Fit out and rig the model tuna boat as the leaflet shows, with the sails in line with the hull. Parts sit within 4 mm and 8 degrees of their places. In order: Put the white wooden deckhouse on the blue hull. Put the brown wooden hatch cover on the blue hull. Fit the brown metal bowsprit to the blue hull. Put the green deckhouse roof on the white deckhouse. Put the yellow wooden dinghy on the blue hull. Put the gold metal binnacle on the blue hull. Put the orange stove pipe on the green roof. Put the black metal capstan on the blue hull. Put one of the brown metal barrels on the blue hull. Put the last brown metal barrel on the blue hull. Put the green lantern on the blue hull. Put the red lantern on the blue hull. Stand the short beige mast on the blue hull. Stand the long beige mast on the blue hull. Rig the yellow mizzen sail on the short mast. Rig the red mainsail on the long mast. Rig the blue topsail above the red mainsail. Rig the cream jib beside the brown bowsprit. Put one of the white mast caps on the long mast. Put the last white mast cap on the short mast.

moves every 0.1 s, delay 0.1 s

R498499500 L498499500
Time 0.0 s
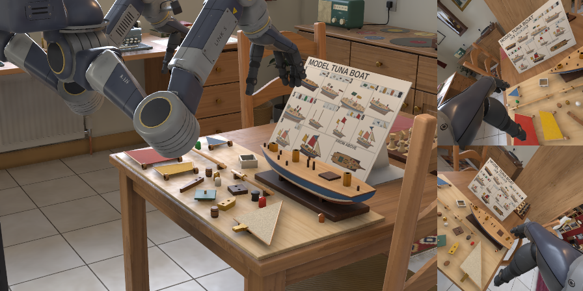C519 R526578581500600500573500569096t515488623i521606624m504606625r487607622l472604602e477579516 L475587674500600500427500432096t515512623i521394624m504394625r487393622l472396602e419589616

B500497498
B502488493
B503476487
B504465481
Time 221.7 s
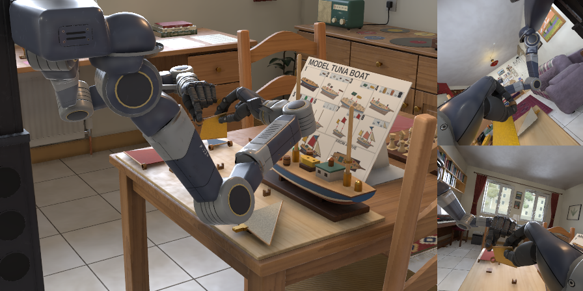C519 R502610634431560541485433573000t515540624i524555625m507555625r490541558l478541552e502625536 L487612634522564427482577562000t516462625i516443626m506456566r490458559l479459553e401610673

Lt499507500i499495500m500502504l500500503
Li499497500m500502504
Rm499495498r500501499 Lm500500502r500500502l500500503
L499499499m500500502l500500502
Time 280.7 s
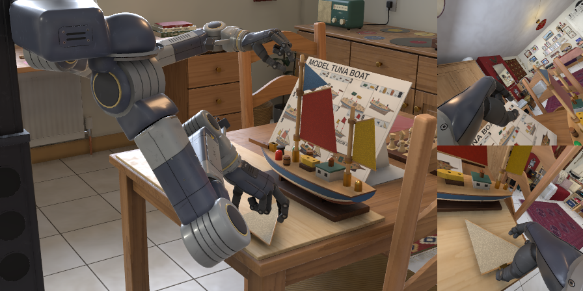C519 R521648573504598521598500480086t515496624i524597626m506597625r490541566l478539560e498620492 L544584671564564458446576535010t515471625i515435625m507457574r491459566l479461559e429592679

R500510499t500502500m500498500r500499500l501500500
R499510499t500504500m500498500r500500499
R499510499t500499499m500501500r500500501
R499506499
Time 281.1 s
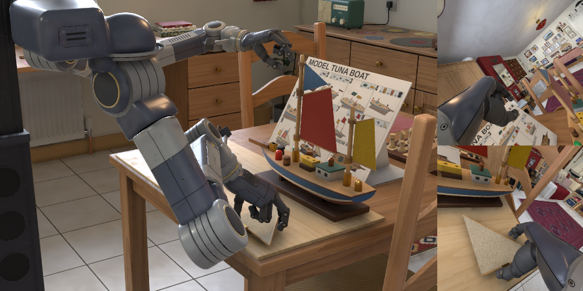C519 R521653573504598520598500479081t515500625i524595626m506595625r490540566l479539559e497620491 L544584671564565458446576535010t515471625i515435625m507457574r491459566l479461559e429592679

Rt500498500
hold
Rt500505500i500497500m500496500r500500499
Rt500505500i500496500m500495500
Rt500504500i500496500m500495500
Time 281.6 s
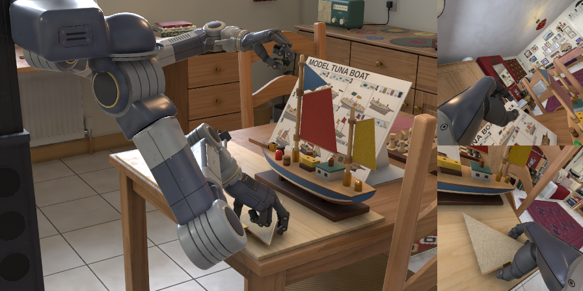C519 R521655573504598521598500479078t515501624i524594626m506594625r490540566l479539559e496619490 L544584671564564458446576535010t515471625i515435625m507457574r491459566l479461559e429592679

Rt500505500i500496500m500495500
Ri500496500m500495500
Rt500499500i500496500m500500499
Rt500504500i500499500m500499500
Rt500510500i500498500m500497500r500500497l500500498
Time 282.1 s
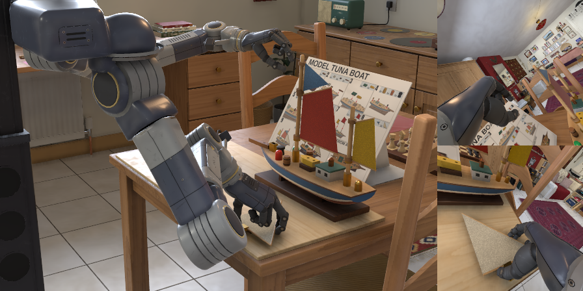C519 R521655573504598520598500479072t515502624i524589625m506590625r490540566l479539559e496619490 L544584671564565458446576535010t515471625i515435625m507457574r491459566l479461559e429592679

Rt500511500m500496500
Ri500495500m500494499r500500497l501500497
Rr500500497
Rr500500497l501500497
Rt501509500m500495500r500500497
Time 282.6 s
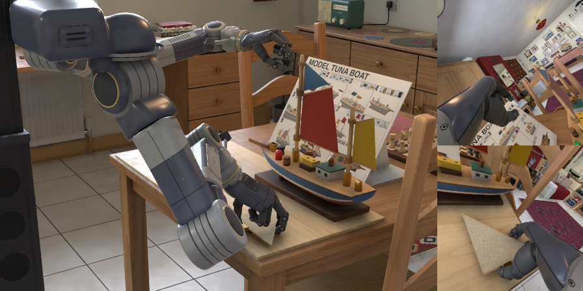C519 R521655573504598520598500479070t515504624i524589625m506590625r490540562l479539556e496619490 L544584671564565458446576535010t515471625i515435625m507457574r491459566l479461559e429592679

hold
Rr500501497l500500498 Lt500504501i500494501m499500505
Lt500516502i501482502m499496521
Lt500530501i504470501m498475543
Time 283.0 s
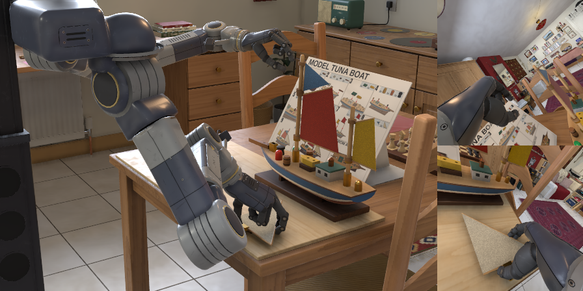C519 R521655573504598520598500479070t515504624i524589625m506590625r490540559l479539553e496619490 L544584671564564458446576535014t515474625i515431626m506457577r491459566l479461559e429592679

Rr499501498l500501499 Lt500534498i506468498m499451545
Lt501525496i506478496m500444526
Li505489497m502461507
Rr500502499l500501499 Li503497499m502482499
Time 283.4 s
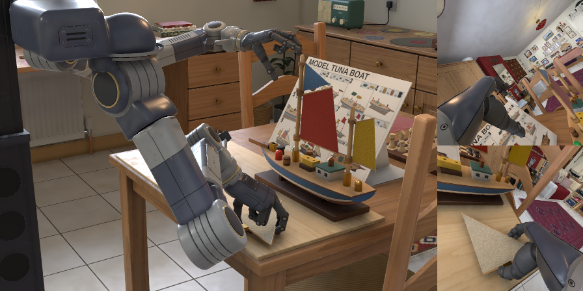C519 R521655573504598520598500479070t515504624i524589625m506590625r490541557l479540552e496619490 L544584671564565458446576535094t515509624i522397625m505404626r491459566l479461559e429592679

hold
hold
hold
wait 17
R499497500 L491497494t499498501i500501500m500502500
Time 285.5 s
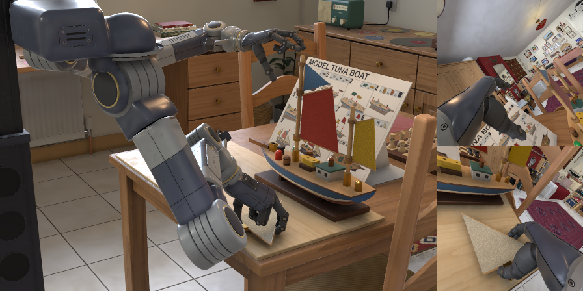C519 R521655573504598520598500479070t515504624i524589625m506590625r490543556l478541551e496619490 L544584671564564458446576535096t516512623i524396625m507394625r491459566l479461559e429592679

R499494500 L483496489501499501500t499495501i500503500m500505500
R499490500t501508501r500500501 L479495488501498501500t500492502i500501500m500503500
R499486499i499496501m500496500l500500501 L479495488501498501500t500495501i500499499m500503500e477502505
R499478501501498500500r500499501 L479495487i500498498m500504500
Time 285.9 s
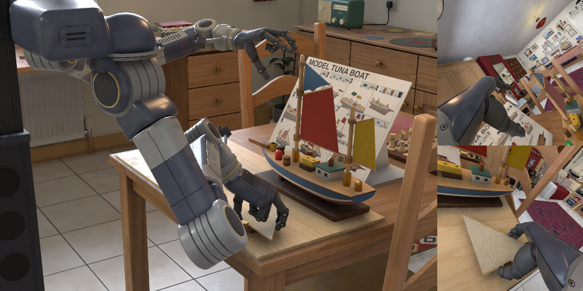C519 R521652573504598520598500479070t515504624i524589625m506589625r490543556l478541551e497620491 L537583667564566460444576535091t515506624i523402627m506398625r491459566l479461559e423594680

R498473503502496500500t500508500i499497500r500499501 L479495487500499501500t500497500i500498499m500506501
R496475507505491500500t500507500l501500501 L480496488500499502500
R495480512507486501500r500500501 L480495488501499502500t500496500i501501498m500505500
R494483514508484501500e504489486 L480495487501499501500t499500500i501500499m500500499e480498503
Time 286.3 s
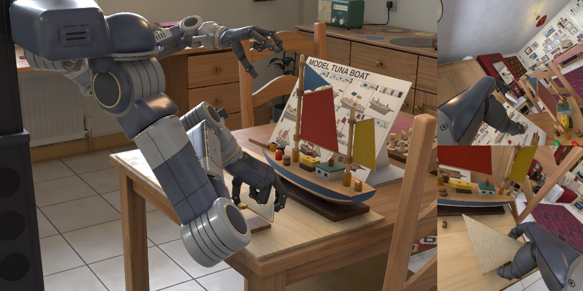C519 R520641575502597526599501489070t515504625i523589625m506590625r490542558l478541552e498619492 L528581662563567462442574534083t515502625i523405627m506403626r491459566l479461559e413595682

R494484514509483500500 L480495487501498501500t500496501i500495499m500502500r500500499l500500499
R494485514509483500500 L479495487t500498500i500498499m500503500r500500501l500500501
R494485514510484501500 L479495487501499502500i500507499m500505500l500500501
R494485514510484501500 L480495488t500499499m500505500
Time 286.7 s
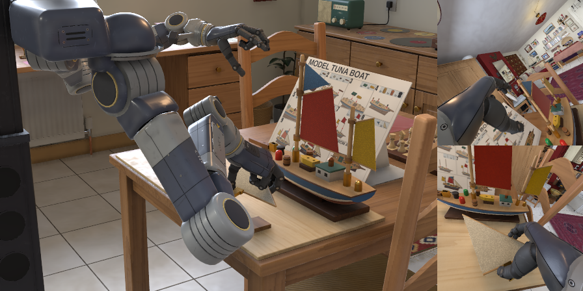C519 R517635582493593537599502515070t515504625i523589625m506590625r490542558l479541553e499615486 L520579656563569464440573534079t515499625i523403626m506407625r491460566l479461560e404594683

R495485514509483500500 L480495488500499501500t500494499i500509499m500505500
R495486515509483500500 L480495487500499501500t500497500i500504500m500505500l500500499e481494501
R495486515509484501500 L480495487501498502500t500495500i500505500m500505500e480491501
R494486515509484501500 L479495488t500495500i500505500m500505500e480492500
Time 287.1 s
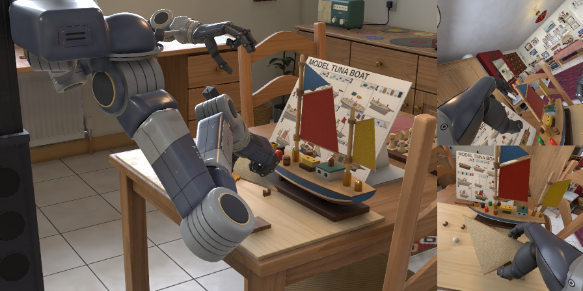C519 R515629590481587546592499539070t515504625i523589625m506590625r490542558l479541553e499610481 L511577651562570466438571533067t515495624i524413625m506413625r491460567l479461560e395593683

R494486514509483501500 L479495488501499501500m500505500e482495498
R494486515509483501500 L480495487501499501500t500496500i500505500m500505500e483495498
R494485515510484501500 L480495487501499501500t500495500i500505500m500505500e483494498
R494486515510484501500 L480496488501499502500t500495500i500505500m500504500e482493498
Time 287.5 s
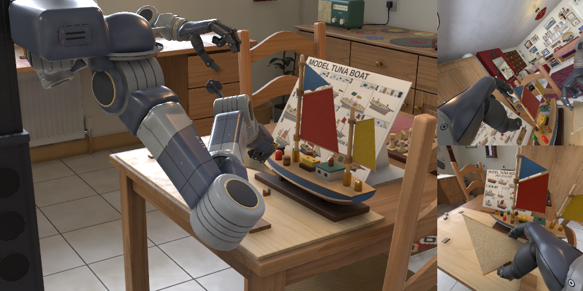C519 R512622597468580550579494561070t515504624i523589625m506590625r490542558l479541553e503604478 L502575646562572468436569533055t515490624i524419625m506419625r491460567l479461559e387590682

R494486515509484501500 L480495488501499502500t500496500i500505500m500505500e483494497
R495485515509484500500 L480495487500499501500t500496500i500504500m500504500e482493496
R495486516509483500500 L479496487500499501500t500496500i500505500m500505500
R494486516509483501500 L479496488501499502500t500496500m500504500
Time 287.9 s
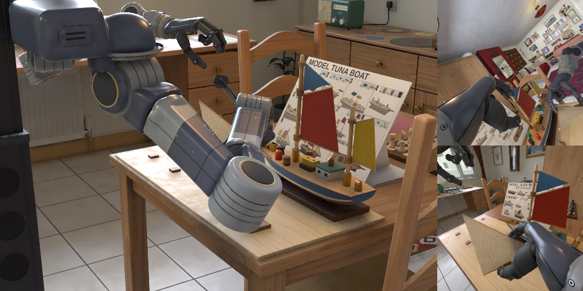C519 R509616603455573551562485577070t515504624i523589625m506590625r490542558l479541553e509597479 L494574641561574470434568532044t515484624i524425625m506425625r491460567l479461559e379587681

R494485516509484501500 L480495488501498501500t500496500i500505500m500505500
R494485516510484501500 L480495487501498501500t500496500
R493486516510483501500 L480495487t500496500i500505500m500505500e482492493
R493486516509483501500 L480495488500499502500t500496500e483492493
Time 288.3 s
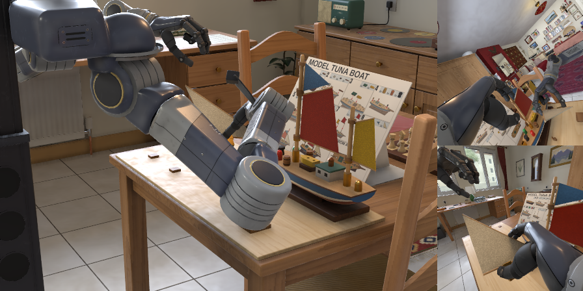C519 R507609611441566547542474587070t515504624i523589625m506590625r490542558l479541553e514599487 L485572636560575473431566531034t515480624i524431625m506431625r491460567l479461559e370584678

R494486516509483501500 L481497488500499502500t500495500i500503500m500503500e485495492
R494486516509484501500 L490502489t500495500
R494486516509484500500 L499507492t500495500
R494486516509484500500 L502505495500500500500t500496499i500503499m500503499r500500499
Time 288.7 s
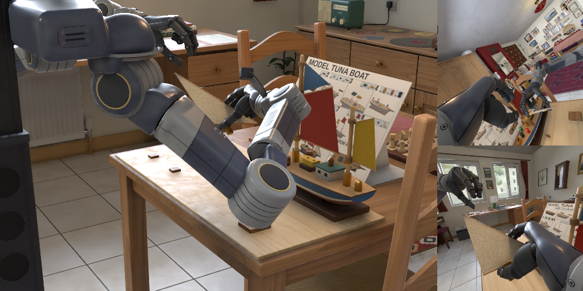C519 R504603618430559539519463591070t515504624i523589625m506590625r490542558l479541553e517605500 L479572632559576474430564530025t515474624i523434625m506434625r491460567l479461559e364582675

R494486517509484501500 Lt500498500i500501500m500501500
R493485517508483501500 L499500499
R493485516508484501500e510491538 Li500499500
R494487515508486501500e508490535 Li500499500m500499500
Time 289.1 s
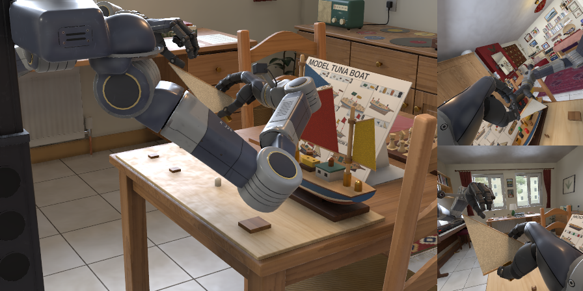C519 R501597625421554527496451587070t515504624i523589625m506590625r490542558l479541553e522606517 L480573631559576474430564530021t515471624i524435625m506435625r491460566l479461559e364582675

R495489512507488501500
R497493506504493500500
hold
R500499499 L499499498
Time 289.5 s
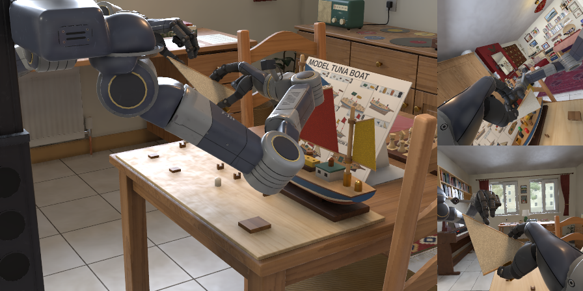C519 R499593629417552520484444582070t515504624i523589625m506590625r490542558l479541553e524602528 L480573632559576474430565530022t515472624i524435625m506435625r491460566l479461559e364582675

hold
L500500498
L503504497502501499500
L506508495503501498500t500499500
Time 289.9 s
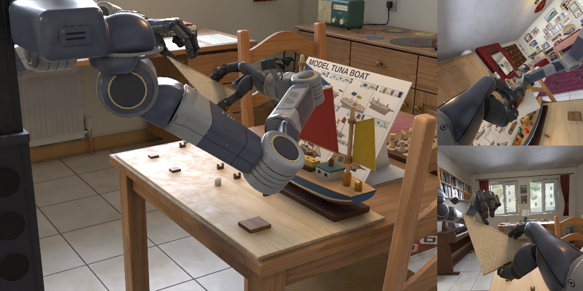C519 R499593629417552520485444582070t515504624i523589625m506590625r490542558l479541553e524602529 L480573631559576474430564531022t515472624i524435625m506435625r491460566l479461559e364582675

Rt499507500i501497500l500500501 L508510495503501499500t500494499i500502500m500502500
L508511495t500498500i500503500m500503500
L509511495t500496499i500502499m500502499
L508511495500500499500t499500500i500502500m500502500e507498504
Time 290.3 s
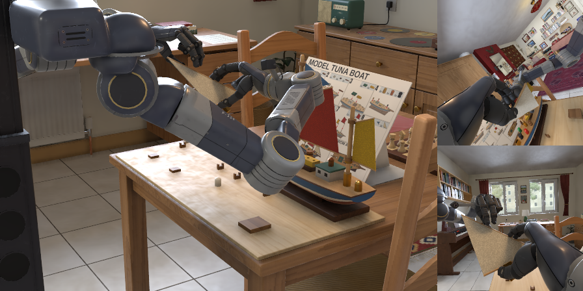C519 R499593629417552520485444582070t514504624i524589625m506590625r490542558l478541553e524602529 L484578629560577476431564534016t515468624i524437625m506437625r491460566l479461559e367582677

L508511495t500497499i500501500m500501500e507499504
Rt502507500 L507510496t501492498i499504499m500504499r499500498l500499498
L504505497t500501500i500501500m500501500r499500500l500500501
L501501498t500499500i500501500m500501500l500500501
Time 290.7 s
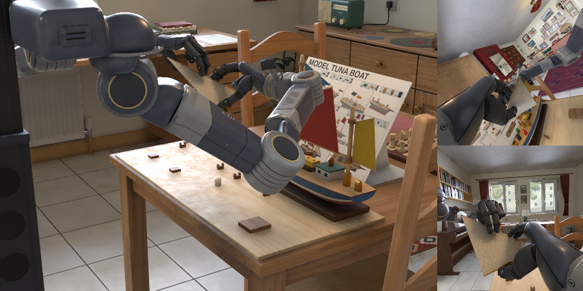C519 R499593629417552520485444582070t514504624i524589625m506590625r490542558l478541554e524602529 L487583628560576476432565534008t516463623i523440624m506440624r490460565l479460558e370582678

Lt499505502i501499501m500499501
Lt500499500m500501500
R499499499500499500500 Lt500500501i500502501m500502501
Lt500496500i500505500m500504500
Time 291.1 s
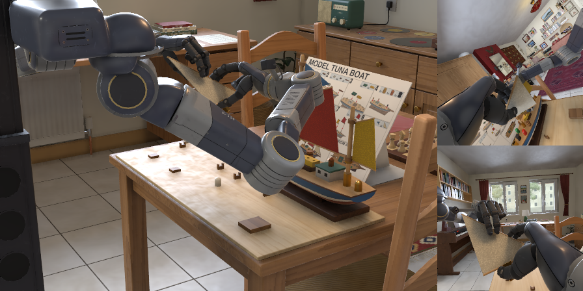C519 R499593629417552520485444582070t515504624i524589625m506590625r490542558l478541554e524602529 L488583628560576476432565534011t515466624i524439625m506440625r490460566l478461560e371582678

Li500506500m500505500
Lt500496500i500506500m500505500
Lt500496500i500506500m500505500
Lt500498500m500505500
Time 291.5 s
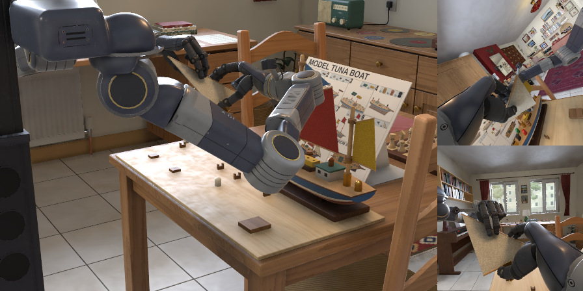C519 R499593629417552519484444582070t515504624i524589625m506589625r490542558l478541554e524602529 L488583628560576476432565534002t515463624i524445626m506445626r490460566l478461560e370582678

Lt500495498i499503498m500502498
Lt501488495i498505497m500503497r500500497l501500497
Lt502483493i498506496m499505496
Lt502485494i498507497r500500497
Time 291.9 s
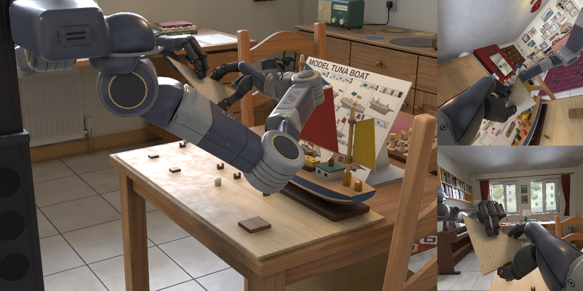C519 R499593629417552519484444582070t515504624i524589625m506589625r490542558l478541554e524602529 L488583628560576476432565534000t515461624i524447625m507446625r490460564l479461558e370582678

Li498508497m499506497r500500497l501500498
Lt501487495l501499498
Lr500500497l500500498
Lr500499497l500500498
Rt501505501m500497500
Rt500502500i500499500m500499500 Lr500499497l500499498
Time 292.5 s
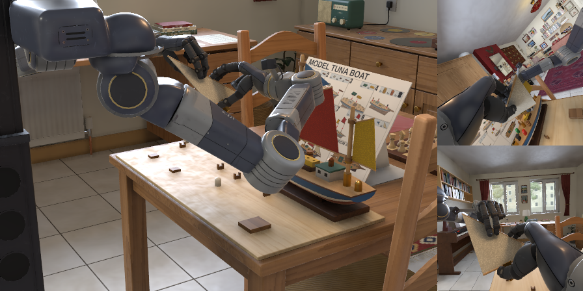C519 R499593630417552519484444582070t515504624i524589625m506589625r490542558l478541554e524602529 L488583628560576476432565534000t515461623i524446625m506446625r490459559l479460554e370582678

Rt500499500i500501500m500501500
R499500498t500498500i500502500m500502500
Rt500497500i500504500m500504500 Lr500499499l500499499
Rt500496500i500505500m500504500
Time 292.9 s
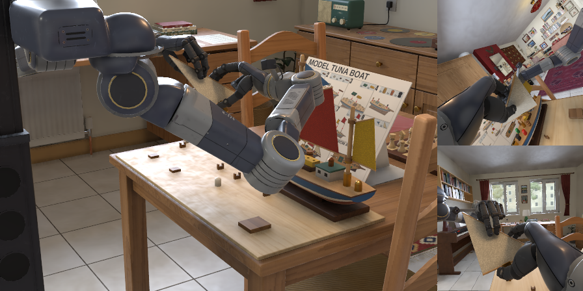C519 R499593629417552519484444582074t515502624i524591625m506591625r490542558l478541554e524602529 L488583628560576476432565534000t515461623i524447625m506446625r490459557l478459552e371582678

Rt500495500i500506500m500506500r500500502l500500502
Ri500503500m500503500l500500503
Rr500497504l501498505
Ri499500500r500498504l501498503
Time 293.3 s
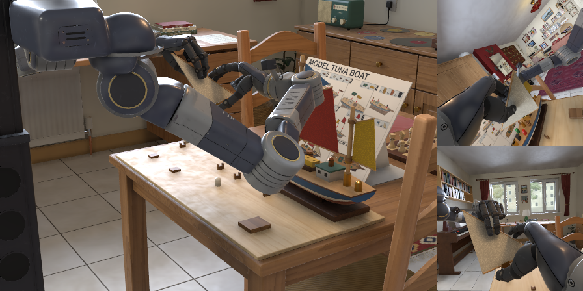C519 R499593629417552519484445582085t515496624i524597625m506597625r490542560l478541556e524602529 L488583628560576476432565534000t515461623i524447625m506446625r490458556l478459551e370582678

R501499499t500501500r500499504l501499503
R504497498r500500502
R508494497r500500502l500500501
R512491496
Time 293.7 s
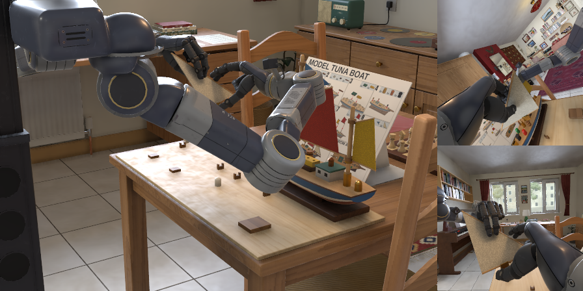C519 R501592629417552519484444582084t515497624i523597625m506597625r490540565l479539560e524602529 L488583628560576476432565534000t515461623i524447625m506446625r490458556l478459551e370582678

R514490495
R515489495
R515490496
R509494497
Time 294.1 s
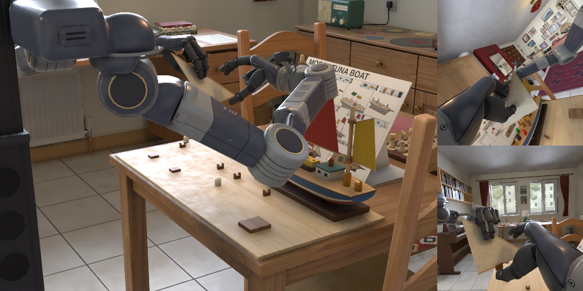C519 R507588627417552519484444582084t515497624i523597625m506597625r490540566l479539560e526599529 L488583628560576476432565534000t515461623i524447625m506446625r490458556l478459551e370582678

hold
R499499499
R499499499
R500500498500501499500
R502504495498506497500e501499486
R504508491495511494500
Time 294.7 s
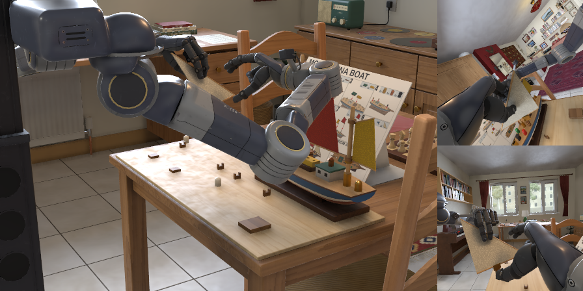C519 R509587627417553520484445582084t515497624i523597625m506597625r490540566l479539560e527597529 L488583628560576476432565534000t515461623i524447625m506446625r490458556l478459551e370582678

R506511488493514492500
R506512488492515491500
R506512489492515491500
R506511489492515490500
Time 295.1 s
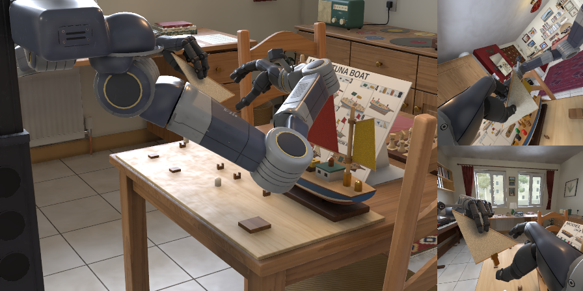C519 R512593623428563529495454589084t515497624i523597625m506597625r490540566l479539560e527597517 L488583628560576476432565534000t515461623i524447625m506446625r490458556l478459551e370582678

R506511489492515490500e501486472
R506511489492515491500 L501499500500499501500
R506512489492515491500 L508493504500495503500
R506512490492514491500 L517487507500490506500
